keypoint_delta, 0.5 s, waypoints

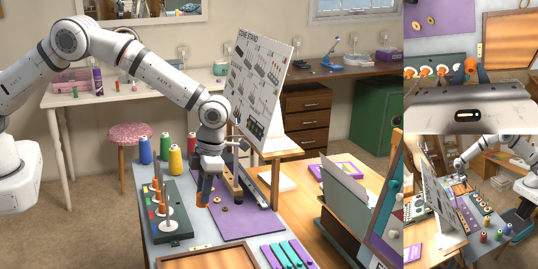R -14 526 851, -16 99 -4, 25 0 -97, 29. Camera 671, -1 39 92, 100 3 0

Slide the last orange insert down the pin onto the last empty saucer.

R411444533499499496496500505
